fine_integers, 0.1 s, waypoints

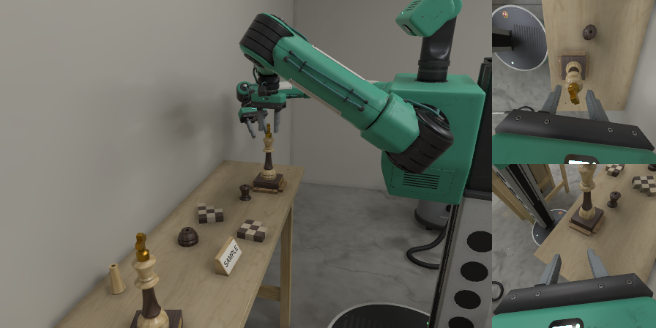R 636 -215 146, -53 47 -70, 67 74 0, 50. L 536 -46 222, 1 0 -100, 100 -6 1, 47. Camera 105 1088 553, 39 -85 -36, -91 -41 -2
63623,-21474,14594,-8565,-22206,-3530,4985,53587,-4550,22202,22814,21576,137,4660

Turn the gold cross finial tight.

63629,-21495,14579,-8577,-22321,-3556,4985,53646,-4555,22286,22857,21515,142,4660
